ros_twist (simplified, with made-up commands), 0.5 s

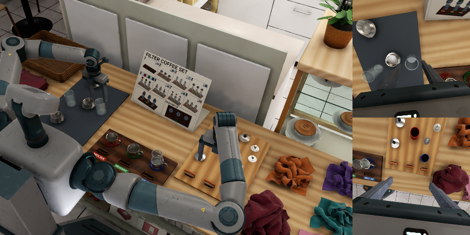R 428 -522 236, 0 0 -100, 0 -100 0, 128. L 600 207 126, 0 0 -100, 1 -100 0, 72. Base. Camera -382 -718 1381, 61 29 -73, 46 -89 3

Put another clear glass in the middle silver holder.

right_twist: {linear: {x: 0.000, y: 0.000, z: 0.000}, angular: {x: 0.00, y: 0.00, z: 0.00}}
right_gripper: {position: 0.128}
left_twist: {linear: {x: -0.002, y: -0.003, z: -0.072}, angular: {x: 0.00, y: 0.00, z: 0.00}}
left_gripper: {position: 0.072}
cmd_vel: {linear: {x: 0.000, y: 0.000}, angular: {z: 0.000}}
